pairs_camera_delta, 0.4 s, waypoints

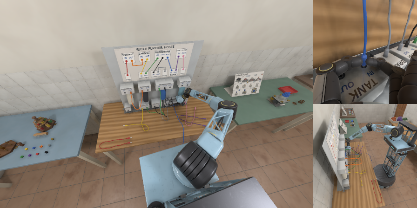R 216 12 1334, -57 52 64, -82 -25 -52, 6, tips 0 -18 158, 30 124 157, 0 12 160, -30 126 156. Base. Head -16 50. Camera 1888, 0 -64 -77

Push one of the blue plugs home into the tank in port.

position x=+2 y=+2 z=-2 rotation rx=+0.2 ry=-0.2 rz=-0.3 grip=-6 thumb thumb_x=+0 thumb_y=+2 thumb_z=-1 index index_x=+0 index_y=+1 index_z=+0 middle middle_x=+0 middle_y=-5 middle_z=-2 ring ring_x=+0 ring_y=-1 ring_z=+0 | base forward=+0 left=+0 turn_left=+0.0
